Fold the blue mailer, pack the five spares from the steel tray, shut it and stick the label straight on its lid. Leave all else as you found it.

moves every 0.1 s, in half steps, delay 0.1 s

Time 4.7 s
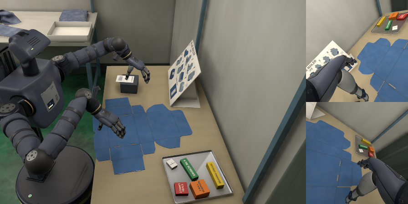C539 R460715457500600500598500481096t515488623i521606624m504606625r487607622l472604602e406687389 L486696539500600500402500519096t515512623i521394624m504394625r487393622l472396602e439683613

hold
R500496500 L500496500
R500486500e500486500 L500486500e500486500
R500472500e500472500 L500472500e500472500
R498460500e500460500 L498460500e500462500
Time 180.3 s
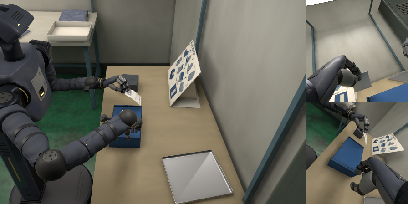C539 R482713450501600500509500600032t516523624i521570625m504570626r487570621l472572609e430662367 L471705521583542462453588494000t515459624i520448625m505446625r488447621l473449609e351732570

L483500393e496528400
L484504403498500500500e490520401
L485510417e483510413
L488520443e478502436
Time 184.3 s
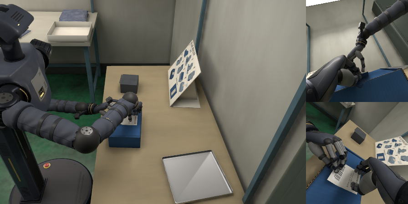C539 R480725494501600500509500600033t515523624i521571625m504572625r487572621l472574609e449667398 L462728494583541462453588493000t515459624i521449625m505447625r488446621l472450609e336736534

R484514499
R494518502
R498522500
R500520500 Lm500501500l502501499
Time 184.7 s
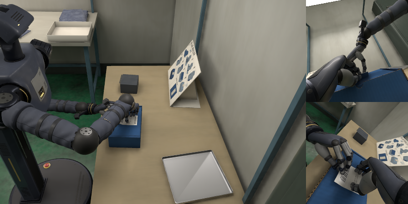C539 R477728494501600500509500600034t515522624i521571625m504572625r487572621l472574609e448667397 L462728494583541462453588493000t515459624i521449625m503447625r488446621l472450609e336736534

R500522498
R500522498t500499501i500501501
Rm500501501
Ri500502501
R500524498
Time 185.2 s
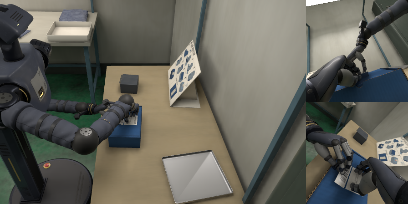C539 R477728494501600500509500600034t515522624i521570625m504572625r487572621l472574609e448668397 L462728494583541462453588493000t515460624i521449625m503447626r488446622l472450609e336736534

hold
Ri500504501
Lr500502499l503500500
Ri501504500
Ri501505500 Lt500493498i500505498l502500500
Rm500502501 L500496500t500498499i500502499m500501500r500501500l501501499
Rt499500500 L500494500t500501500i500499500m500499500r500499500l500500499
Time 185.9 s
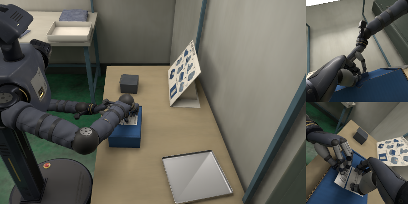C539 R477728495501600500509500600035t515521624i522573625m504571625r487572621l472574609e448668397 L462728494583541462453588493000t515460625i521449625m503447626r488446622l472449609e336736534

L500492500t500502500i500497500m500497500r500497500l500498500
Ri499502500 L500492500t500502500i500496500m500495500r500496500l500497500
Ri499502501 Lt501503499i500495500m500495500r500495500l499496500
Ri499501501 L500496502t501505499i500492501m500493500r500494500l500490500
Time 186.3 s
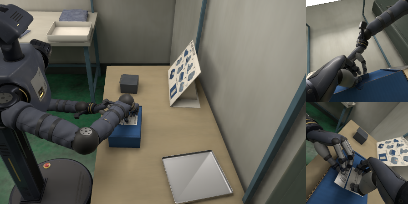C539 R477729495501600500509500600036t515521624i521573625m504571625r487572621l472574609e448668398 L462727494583541462453588493005t514465625i521446625m503443626r488443622l472447609e336736534

Rm500503502 Lt502505499m500495500r500495500l501492500
Ll501493500
Ri500501500 L492496501t502501499i500498500m501500500l501496500
Rt499501501m501504501 L484496501t502500499
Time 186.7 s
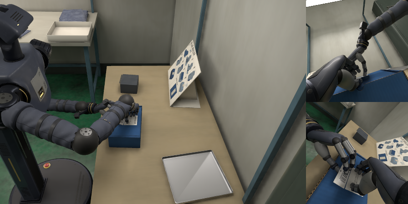C539 R477728495501600501509499600036t515521624i521573626m504571625r487572621l472574609e448668397 L462726494583541462453588492018t514471624i521439626m503437626r488437622l472437609e336736534

L476494500t503499499
R500524496i499500500m500504501 L468494500
Ri500499500 L462492500t504498499
Rt494501500i500499500m499503501 L462492500498500500500t505497499
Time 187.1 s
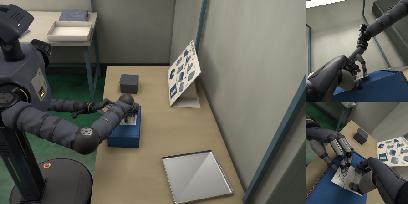C539 R476728495501600500509500600036t519522625i521573626m505573625r487572621l472574609e448668398 L459726494583541462453588493019t512472624i521438625m504438625r488437622l473436609e333735533

Rt493500500i500499500 L472494500t505496500
Rt493500499 Lt500499501
Rt493499499 Lt498500501
Rt492499499i500498500m500501501 L506502500
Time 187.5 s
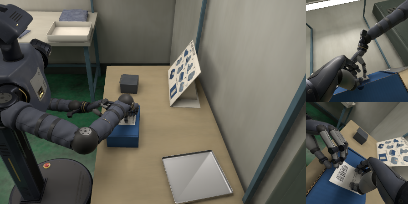C539 R476728495501600500509500600035t518523624i521573625m504573625r487572621l472574609e448668398 L454725494583541462453588492016t517469624i521438625m504438625r488437622l473436609e327733533

hold
Rt493499500
L506502500
L508504501
Ri501499500
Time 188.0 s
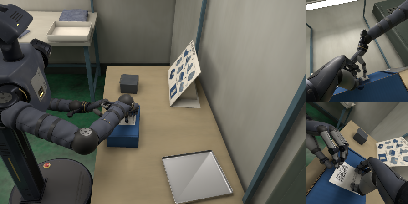C539 R476728495501600501509499600035t515522624i521572626m504573625r487572621l472574609e448668397 L454725494583541462453588492016t515469624i521438625m504438625r488437622l473436609e328733533

hold
hold
R504502500500500500500t495498501m500501502
hold
Rt499499500
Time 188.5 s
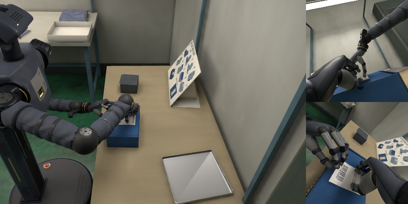C539 R476728495501600501509499600035t512522624i522572625m504573626r487572621l472574609e448668397 L454725494583541462453588492016t515469624i521438625m504438625r488437622l473436609e328733533

Rt504501500i499500500
Ri499501500m499501500
R500500500500500500500t504501500
hold
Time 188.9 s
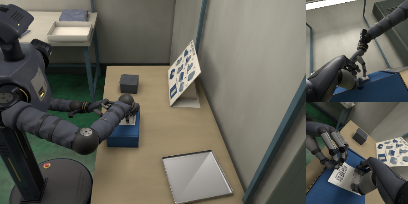C539 R477728495501600501509499600036t513521625i521571625m504572626r487572621l472574609e448668397 L455725494583541462453588492016t515469624i521438625m504438625r488437622l473436609e328733533

L500500500
Rm500500499
Rt500498500i500502500m501501499r500502500l500502500 L498498502
L495490520
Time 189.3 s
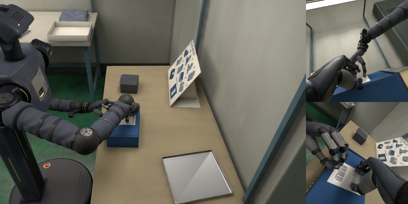C539 R477728495501600501509499600036t515522625i521572625m503573626r487572621l472574609e448668397 L455725494583541462453588492016t515469624i521438625m504438625r488437622l473436609e328733533

Rr500502500 L489480543
R500498498498500502500 L496476568
R498494496 L507474583
R488488495 L520474595
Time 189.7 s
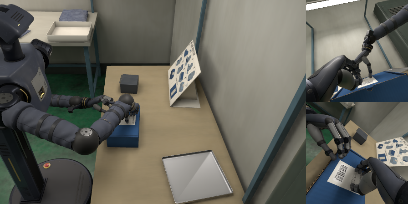C539 R477728495501600501509499600039t515520625i521574626m504574625r487574621l472576609e448668397 L454721502583541462453588492016t515469624i521438625m504438625r488437622l473436609e327732542

R474486496 L526474600
R454492499 L528478602
R442500500 L528480598
R454508501 L523484580
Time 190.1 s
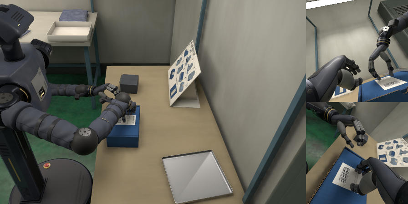C539 R471726494501600500509500600039t515520625i521574626m504574625r487575621l472576609e448666395 L459716523583541462453588492016t515469624i521438625m504438625r488437622l473436609e332730562

R476512500 L516490557
R490518499 L510496531
R498520498 L503498510
R500520498
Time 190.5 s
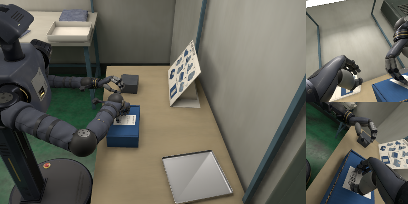C539 R465728494501600500509500600039t515520625i521574626m504574625r487575621l472576609e447666393 L462714536583541462453588492016t515469624i521438625m504438625r488437622l473436609e336727573

R500522498
R500524498
R500524498498498502500m499501500
hold
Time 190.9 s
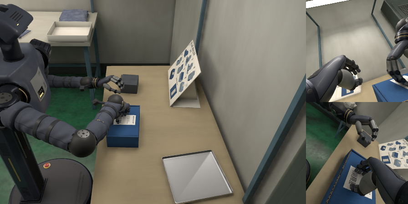C539 R465729494501600500509499600039t515519624i521574625m504573625r487575621l472576609e447667394 L462713536583541462453588492016t515469624i521438625m504438625r488437622l473436609e335727573

Ri501501500
hold
Rt499501500m500501501
Rm500501501
hold
R500522496t499497500i500505501m500506502r500504500l500505500 Lt500503500i500497500m500497500r500497500l500497500
R500510496t499487500i500515500m501515501r500512500l500513500 Lt500511500i500488500m500488500r500490500l500488500
R500496496t499484500i500518500m501518501l501511500 Lt500519500i500481500m500483500r500486500l499484501
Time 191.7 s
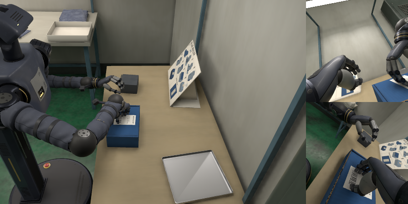C539 R465729494501600500509500600040t516519624i521574625m504574625r487576621l472577609e447667394 L462713536583541462453588492017t515470625i521437625m504437625r488437622l473435609e335727573

R500474498i500518499m501519500 Lt500520500i500480500m500480500r500482500l500483501
R500454494t500497500i500504500l500501500 Lr500487500
R504448464t500502500i500496500m499498500r500501500e488470467 Lr500491500l501496500
R508456430m499494500e474470440 Ll500496499
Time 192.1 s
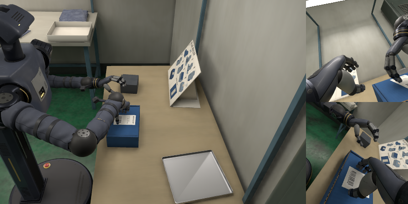C539 R465724493500600500508500600074t514504624i521592625m505594625r487586621l473589609e447665393 L462714536583541462453588492060t515491625i521415626m504416626r487417622l472414610e336727573

R514464405m500494500e459484421 Ll500497499
R515468393m500497500e449492417 Lr500499500
R515468389e443492418 L500502500
R515468391e441488424
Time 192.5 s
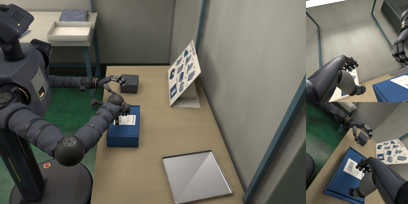C539 R467715475500600500509500600066t514507624i521587625m504587625r487587621l472589609e439661377 L462713536583541462453588492064t515493625i521414625m504414625r487413622l472411609e335726573

R515470393
R514472397
R513476415
R510484438
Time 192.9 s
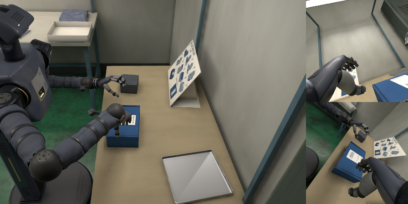C539 R470709452501600500508500600065t514507624i521587625m504587625r487587621l472589609e426659363 L462714536583541462453588492064t515493625i521414625m504414625r487413622l472411609e336727573

R506492468
R503498490
hold
R500500500
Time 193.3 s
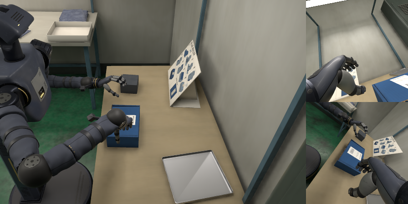C539 R472707444500600500508500600065t514507624i521587625m504587625r487587621l472589609e422658359 L462714536583541462453588492064t515493625i521414625m504414625r487413622l472411609e336727573

hold
hold
L498500500
R500498500 L496500500
hold
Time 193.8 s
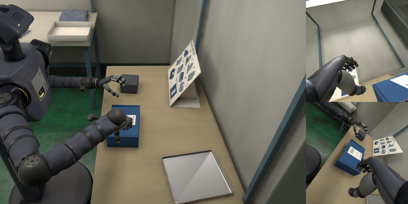C539 R472707444500600500508500600065t514507624i521587625m504587625r487587621l472589609e422658359 L462714536583541462453588492064t515493625i521414625m504414625r487413622l472411609e335727573

hold
hold
hold
hold
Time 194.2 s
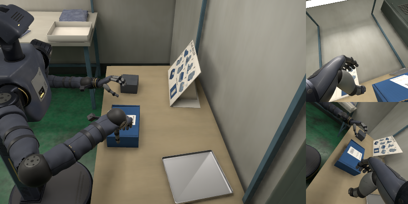C539 R472706444500600500508500600065t514507624i521587625m504587625r487587621l472589609e422658359 L462714536583541462453588492064t515493625i521414625m504414625r487413622l472411609e335727573

hold
hold
hold
hold
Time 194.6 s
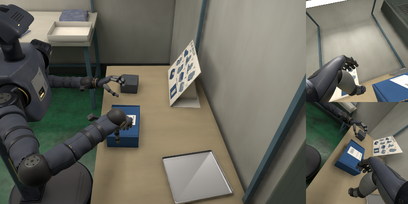C539 R472706444500600500508500600065t514507624i521587625m504587625r487587621l472589609e422658359 L462714536583541462453588492064t515493625i521414625m504414625r487413622l472411609e335727573

done
